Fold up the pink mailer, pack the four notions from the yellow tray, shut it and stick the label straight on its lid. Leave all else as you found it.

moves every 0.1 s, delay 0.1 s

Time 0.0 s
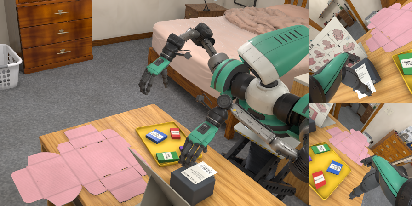C529 R515675587500600500422500437096t515488623i521606624m504606625r487607622l472604602e570639679 L549693496500600500579501562096t515512623i521394624m504394625r488393622l472396602e637672466

hold
B500497500
B502489499
B504479498
B506468497
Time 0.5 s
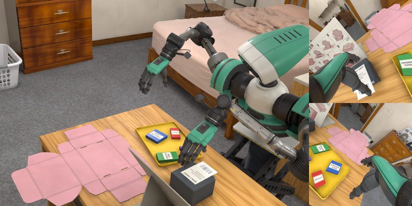C529 R514674589499600500422500437096t515488623i521606624m504606625r487607622l472604602e569639681 L547693497499600500579501562096t515512623i521394624m504394625r487393622l472396602e635672468

B507458496
B508449495
R499500502 B509442494
B510436493
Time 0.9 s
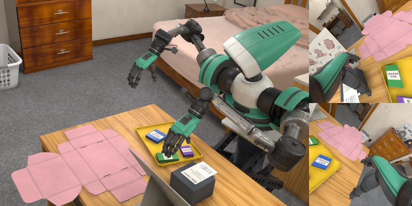C529 R500675603500600500421500438096t515488623i521606624m504606625r487607622l472604602e558639692 L532693511500600500580500561096t515512623i521394624m504394625r488393622l472396602e622672479

B511432493
B511431493
B511431493
L501499500 B511433493
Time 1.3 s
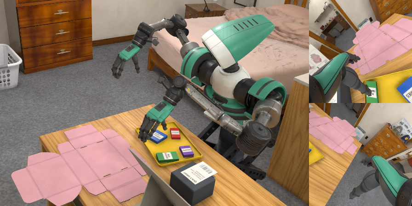C529 R479675626500600500420500440096t515488623i521606624m504606625r487607622l472604602e540639713 L509693533500600500581500559096t515512623i521394624m504394625r488393622l472396602e600672498

B510437494
B509443494
B508450495
B507459496
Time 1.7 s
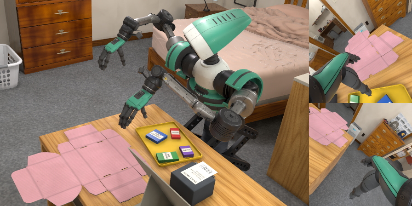C529 R461675646500600500419500441096t515488623i521606624m504606625r487607622l472604602e523639732 L490693553500600499582500557096t515512623i521394624m504394625r488393622l472396602e579672516

B505470497
B503481498
B501491499
hold
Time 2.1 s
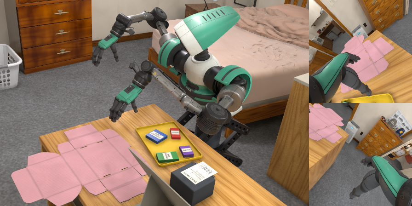C529 R453675655500600500419500442096t515488623i521606624m504606625r487607622l472604602e514639743 L481693562500600499582500557096t515512623i521394624m504394625r488393622l472396602e568672526

hold
hold
hold
hold
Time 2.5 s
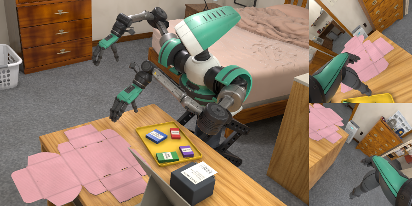C529 R453675655500600500419500442096t515488623i521606624m504606625r487607622l472604602e514639743 L481693561500600500582500557096t515512623i521394624m504394625r488393622l472396602e567672527

hold
hold
Lt505497501i500497499m500499500
Lt534476501i501487494m500492499r500497499
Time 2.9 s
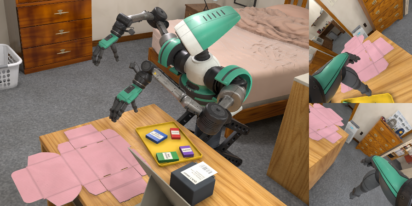C529 R453675655500600500419500442096t515488623i521606624m504606625r487607622l472604602e514639743 L481693561500600500582500557096t515512623i521394624m504394625r488393622l472396602e567672527

Lt556446489i503478488m500480496r499488496l498496497
Lt552421469i505469477m500462484r497476488l494493495
Lt514413454i504475480m500465480r496473484l491487489
Lt484436462m500482487r497481487l491485486
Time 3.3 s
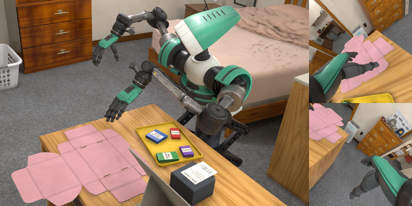C529 R453675655500600500419500442096t515488623i521606624m504606625r487607622l472604602e514639743 L481693561500600500582500557067t579446604i525367609m504362616r486375614l469393600e567672527

Li501494494m500491491r498490492l494489489
Lt489491496i501500499m501496497l497495494
Lt495502505i502505505m500522515r500508506l498498498
Lt493511513i502516514m501580518r503554518l502521512
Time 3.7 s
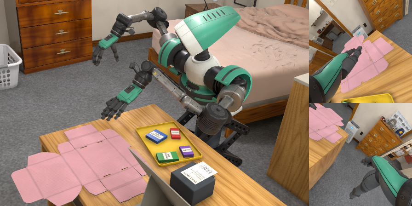C529 R453675655500600500419500442096t515488623i521606624m504606625r487607622l472604602e514639743 L481693561500600500582500557030t559399577i526360601m504348604r483360603l462382591e567672527

Lt484517516i502523517m501607479r506595492l510563507
Lt478516512i502519512m501578441r506586452l516578475
Lt483512506i501511506r503543440l511553451
Lt490507502i500509504l507516460
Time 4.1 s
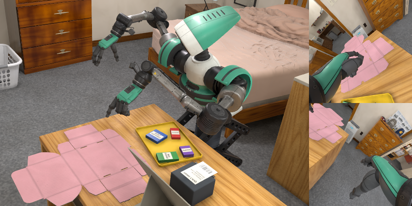C529 R453675655500600500419500442096t515488623i521606624m504606625r487607622l472604602e514639743 L481693561500600500582500557000t538416594i529383618m505460578r489462582l473459584e567672527

Lt497503499m500500493l503500485
Lt499502500r500500496l501499495
L503502489499500501500m500500499l501500497
L507506468498501503500r500500499
